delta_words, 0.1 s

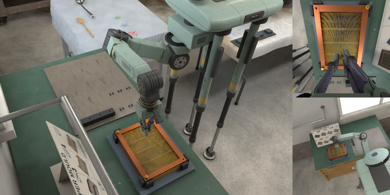R 37 841 684, 0 100 1, -86 0 -50, 11. Base. Camera 990, 3 70 71, 100 -4 0

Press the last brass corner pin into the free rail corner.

R right 57 near 32 tipaway 0 close 11 B500500500
